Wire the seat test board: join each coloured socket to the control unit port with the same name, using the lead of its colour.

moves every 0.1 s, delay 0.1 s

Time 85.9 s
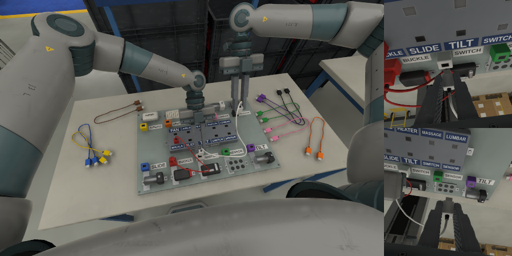C558 R544610343509585448598501519019e614544342 L510644318511578438598501519019e433547335 E489557

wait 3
R498499498 L498499499
R497499498
hold
L498499499
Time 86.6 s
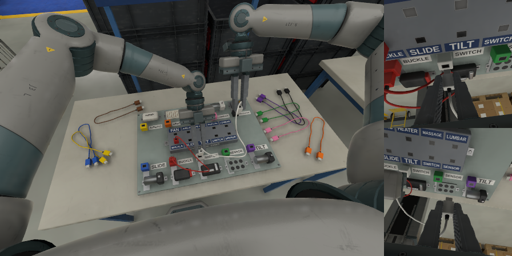C558 R543610343509585448598501519019e614544342 L510645318511578439598501519019e433548335 E489557

hold
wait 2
L499502498
L498505497499500500500
L498508497
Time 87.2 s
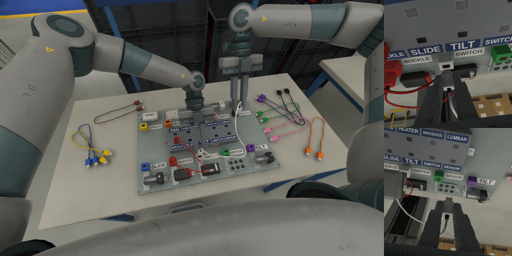C558 R543610343509585448598501519019e614544342 L509645318511578439598501519019e433548335 E489557

L499509497
L499508498
L499507499
L499504499
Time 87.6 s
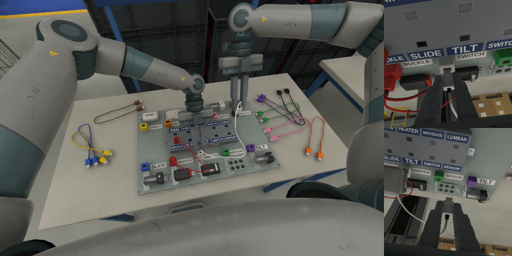C558 R543610343509585448598501519019e614544342 L509647317511577438598501519019e433550335 E489557

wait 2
R499499499
hold
L499501498
hold
L499504498
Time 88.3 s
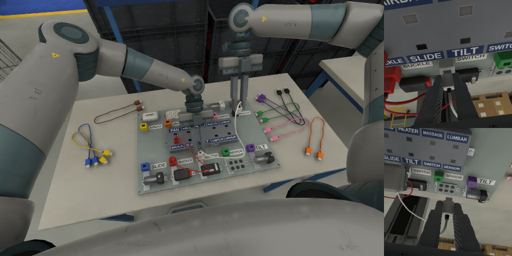C558 R543610343509585448598501519019e614544343 L509648318512577438598501519019e433551335 E489557

L499506498
L499510498
L499512498
L499511498
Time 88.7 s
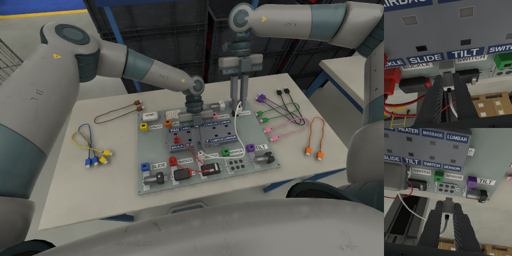C558 R543610343509585448598501519019e614544343 L509649318512577438598501519019e433552335 E489557

L499507498
L499501498
L499496498502500501500
L499495498
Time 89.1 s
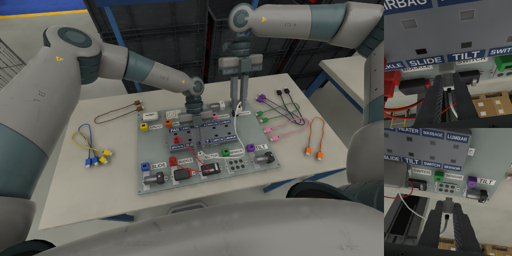C557 R543610343509585448598501519019e614544343 L509650318512577437598500519019e434553335 E489557

hold
hold
hold
L499495498499500500514
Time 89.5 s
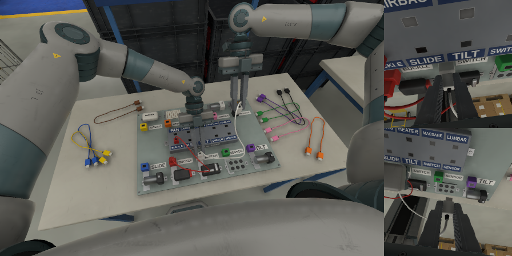C558 R543610343509585448598501519019e614543342 L509650317511578439598501519019e433551335 E489557

hold
hold
hold
hold
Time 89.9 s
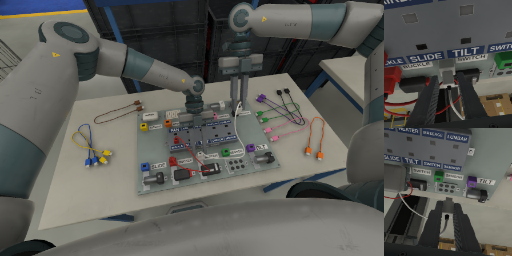C558 R543610343509585448598501519019e614544343 L509649317511578438598501519033e433551335 E489557

L499492503
L498480507
L493463512503503500503
L487450514507506501500
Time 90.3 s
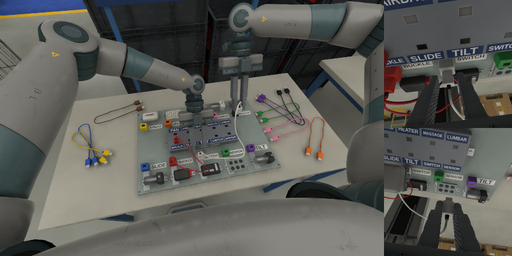C558 R543610343509585448598501519019e614544342 L509648318511578438598501519033e433550335 E489557

L476444511512510501500
L466444505516513502500
L467443501518516501500
L474441501519517501500e488427482
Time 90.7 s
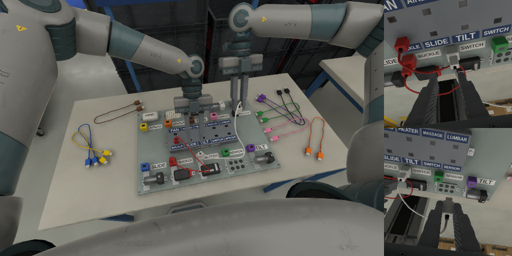C558 R543610343509585448598501519019e614544342 L505633322507583444599501512036e429533333 E489557

L488444509520517500503
L499449520520517499500
L494463533519517498500
L480476543519517498500
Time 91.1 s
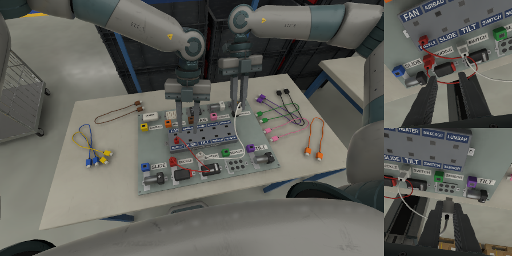C558 R543611343509585448598501519019e614544343 L498616324498593463600500495039e427512328 E489557

L465487548519516496500
L455494549519516495500
L451497548519516494503
L449499547519516494500e449498483
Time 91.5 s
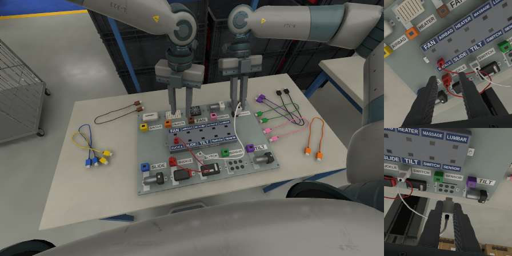C558 R543611343509585448598501519019e613544343 L490609339496599486597500475039e419505324 E489557

L449501546519516493500
L449502546519517492500
L448504545519517491500
L447506545518517491500
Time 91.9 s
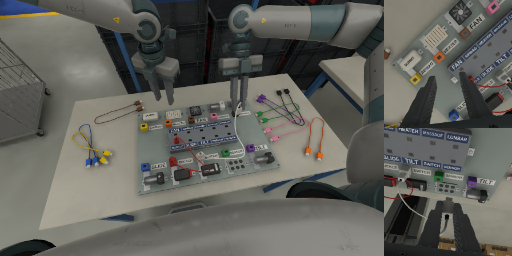C558 R543611343509585448598501519019e614544343 L474609355504600506591499458042e402505318 E489557

L447508544517516490503e436529474
L447510544517516489500e439535473
L448513543517516488500
L449517543516516488500
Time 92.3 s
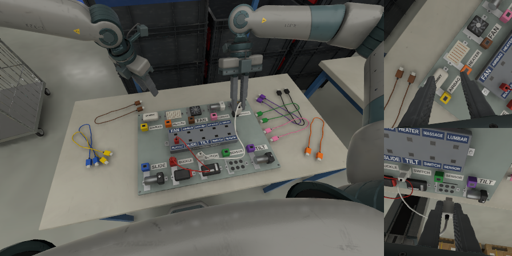C558 R543611343509585448598501519019e614544342 L458611369517596523581499442045e382513310 E489557

R495506498 L451523542516516487500
R488514497 L453530540515516486500
R479528495 L457538536515516485500
R471539493 L461546532514516485500
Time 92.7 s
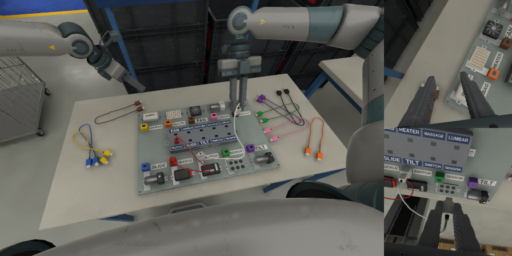C557 R542612343509585448598501519019e613545343 L443618383536588533569499428045e365530301 E489557

R467549492 L467553526513516485500
R468555492 L473558521513516484500
R476555494 L479558516512515485500
R484553496 L483555512511514485500
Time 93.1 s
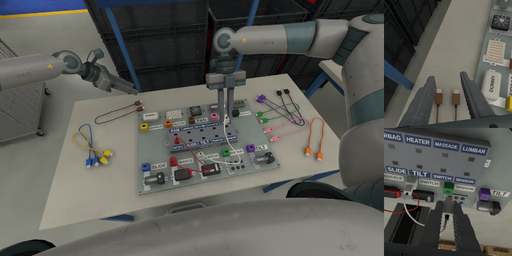C558 R533626341510585448598500519019e605553348 L433634392556575535555498416045e359557296 E489557

R492544497 L488545509508510488500
R497535498 L492535506506507492500
R500522498 L496522503
hold
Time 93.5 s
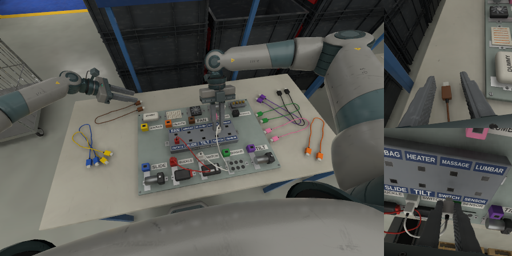C558 R529641340509585448598501519019e601562349 L428650396570563533544499410045e363580294 E489557

R500504499
hold
hold
hold
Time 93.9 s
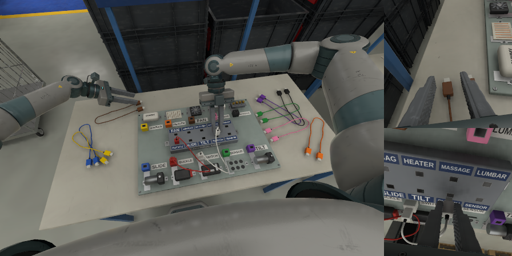C558 R529644340509585448598501519019e600563349 L427653397571562533542500409045e364583295 E489557

hold
R501499499
R502499499 L501499499
R503499499 L502499499
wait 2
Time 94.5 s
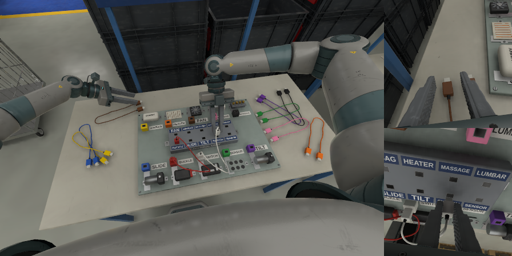C558 R529644341509585448598501519019e601563349 L427653397571562533542500409045e364583295 E489557

hold
hold
R500503499
R500506499
R500510499
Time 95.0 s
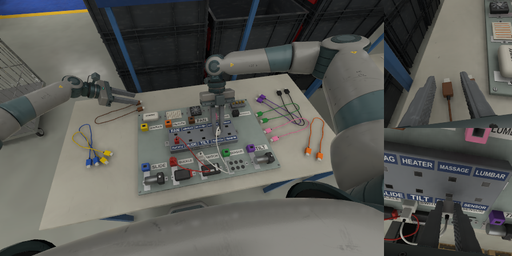C558 R529645341509585448598501519019e601563349 L428653397571562533542500409045e365583295 E489557

R500512499e496504501
R501516499501500500500
R501518499
R501518499
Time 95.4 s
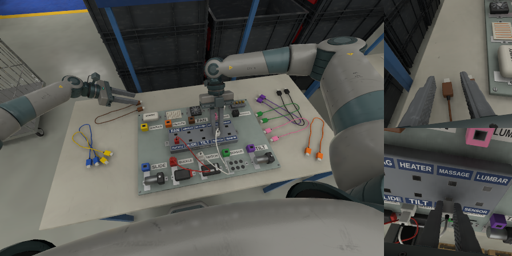C558 R529648341509585448598501519019e600565349 L428653397571562533542500409045e364583295 E489557

R501513499
R501504499
R501499499
R501497499
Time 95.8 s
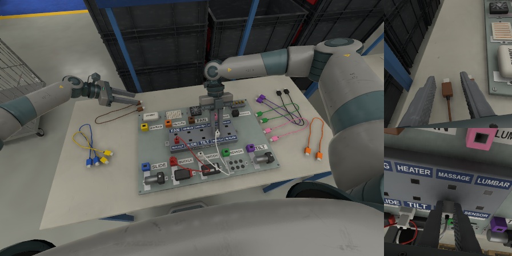C557 R529650341509585448598501519019e599566350 L428653397571562533542500409045e365583296 E489557

hold
hold
hold
R501497499500500500514
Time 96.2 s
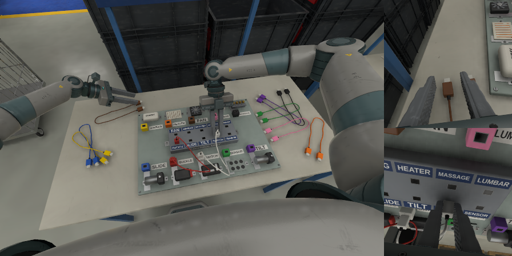C558 R529650340509585449598501519019e600565349 L428653397571562533542500409045e365583295 E489557

hold
hold
hold
R500499500 L501499499500500500489
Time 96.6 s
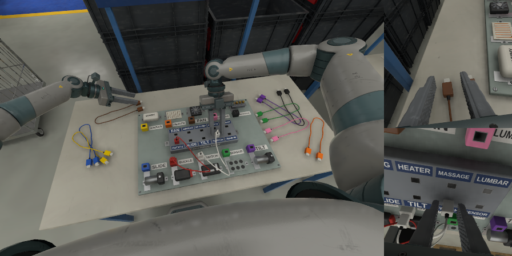C558 R529649340509586449598501519033e600565349 L427653397571562533542500409045e364583295 E489557

R499490503 L500506501
R498477508 L499514502
R498459511 L499519502
R498443512 L500519501
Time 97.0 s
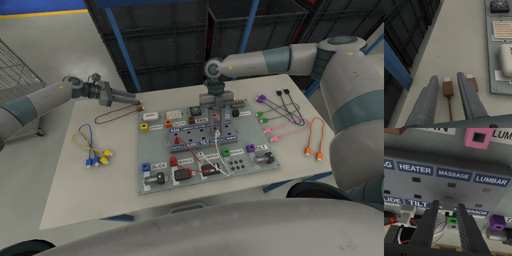C558 R529647341509585449598501519033e600564349 L427655397571562533542500409034e365584295 E489557

R499436510 L501515500
R500437506 L501510499
R500453503
R500472501
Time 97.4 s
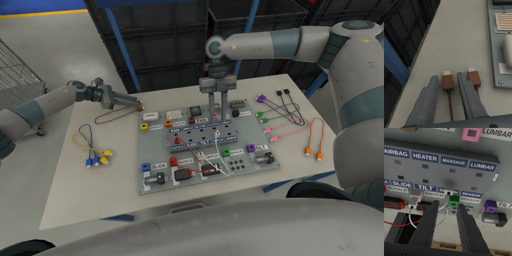C558 R529629345509586449598501519033e601554349 L427660398571562533542500409034e368588296 E489557

hold
L501500499500500500466
R501498499
L500499499
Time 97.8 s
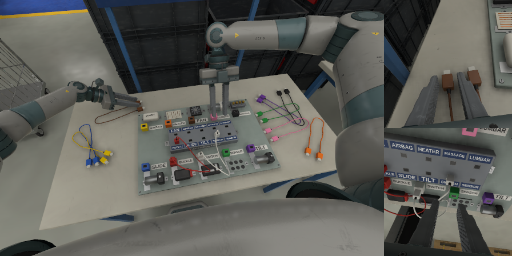C558 R528622346509585449598501519033e601551350 L427661398571562533542500409022e368588296 E489557

hold
hold
hold
L502489498500499501500
L505477497499497502500
